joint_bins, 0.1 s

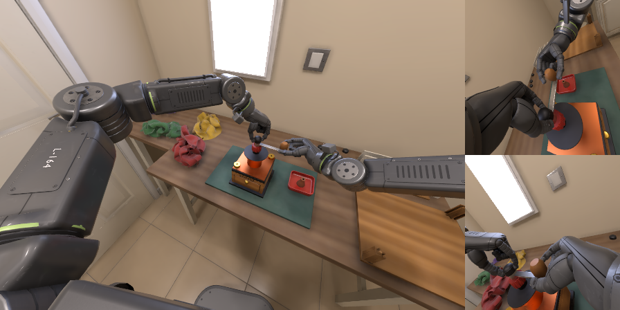R joints 120 47 -143 121 150 30 32, 545 -84 229, 22 91 -36, 97 -24 0, 18, tips 12 18 104, 13 61 105, 5 36 62, -8 34 56, -18 33 50. L joints 102 26 -99 83 111 -52 -16, 566 0 235, 0 0 -100, -36 93 0, 11, tips 13 -22 104, 13 -55 105, 6 -37 53, -8 -35 47, -18 -35 43. Torso joints 703. Base. Camera 135 14 576, 70 13 -70, 18 -98 0

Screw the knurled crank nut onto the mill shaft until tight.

128 128 128 128 128 128 128 55 128 128 128 128 128 128 128 128 128 128 128 128 128 128 128 129 128 126 130 126 130 134 0 130 133 129 127 123 129 128 128 128 128 129 128 128 128 128 128 128 128 128
